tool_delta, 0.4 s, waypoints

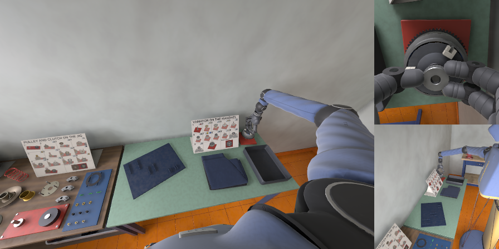R 569 829 791, 1 100 0, 2 0 100, 23, tips 0 -27 159, 15 18 160, -15 19 160. Base. Camera 1734, 0 69 72, 100 1 0

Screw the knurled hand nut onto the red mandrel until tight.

R500500500501499595484t500507497i500495498m500495498 B500500500
